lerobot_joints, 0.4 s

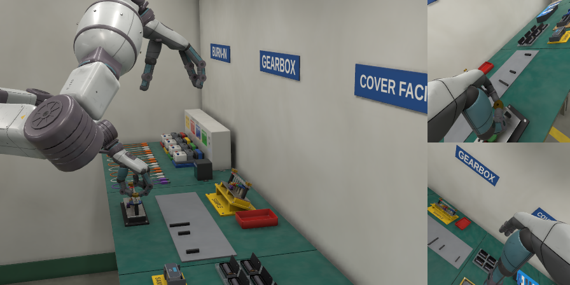R joints 112 59 -48 117 -104 105 -131, 630 -289 538, 0 0 -100, 100 0 0, 119, tips 21 -14 152, 30 130 154, 6 130 155. L joints 93 61 -89 127 44 -52 48, 602 138 97, 2 -4 -100, -86 51 -4, 9, tips 25 -36 133, 26 -76 135, 9 -56 78. Torso joints 472. Base. Camera 266 -1655 691, 32 92 -22, 94 -34 -2
{"right_j1.pos": 111.8, "right_j2.pos": 59.5, "right_j3.pos": -47.6, "right_j4.pos": 117.0, "right_j5.pos": -103.8, "right_j6.pos": 104.6, "right_j7.pos": -131.3, "right_grip.pos": 100, "right_thumb_x.pos": 21.3, "right_thumb_y.pos": -13.6, "right_thumb_z.pos": 151.9, "right_index_x.pos": 30.0, "right_index_y.pos": 129.6, "right_index_z.pos": 153.6, "right_middle_x.pos": 5.7, "right_middle_y.pos": 130.3, "right_middle_z.pos": 154.5, "left_j1.pos": 93.1, "left_j2.pos": 61.2, "left_j3.pos": -89.1, "left_j4.pos": 127.2, "left_j5.pos": 44.1, "left_j6.pos": -51.7, "left_j7.pos": 48.0, "left_grip.pos": 8, "left_thumb_x.pos": 25.2, "left_thumb_y.pos": -36.3, "left_thumb_z.pos": 132.9, "left_index_x.pos": 26.4, "left_index_y.pos": -76.5, "left_index_z.pos": 135.0, "left_middle_x.pos": 8.6, "left_middle_y.pos": -56.0, "left_middle_z.pos": 78.4, "t1.pos": 472.1, "forward.pos": 0.0, "left.pos": 0.0, "turn_left.pos": 0.0}

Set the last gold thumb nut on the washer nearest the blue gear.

{"right_j1.pos": 111.8, "right_j2.pos": 59.5, "right_j3.pos": -47.6, "right_j4.pos": 117.1, "right_j5.pos": -103.8, "right_j6.pos": 104.7, "right_j7.pos": -131.2, "right_grip.pos": 100, "right_thumb_x.pos": 21.2, "right_thumb_y.pos": -13.5, "right_thumb_z.pos": 151.9, "right_index_x.pos": 30.0, "right_index_y.pos": 129.5, "right_index_z.pos": 153.6, "right_middle_x.pos": 5.7, "right_middle_y.pos": 130.2, "right_middle_z.pos": 154.5, "left_j1.pos": 93.1, "left_j2.pos": 61.3, "left_j3.pos": -89.3, "left_j4.pos": 126.6, "left_j5.pos": 45.2, "left_j6.pos": -51.2, "left_j7.pos": 47.1, "left_grip.pos": 0, "left_thumb_x.pos": 25.2, "left_thumb_y.pos": -41.5, "left_thumb_z.pos": 131.4, "left_index_x.pos": 27.3, "left_index_y.pos": -71.1, "left_index_z.pos": 132.8, "left_middle_x.pos": 8.6, "left_middle_y.pos": -55.3, "left_middle_z.pos": 79.0, "t1.pos": 472.1, "forward.pos": 0.0, "left.pos": 0.0, "turn_left.pos": 0.0}
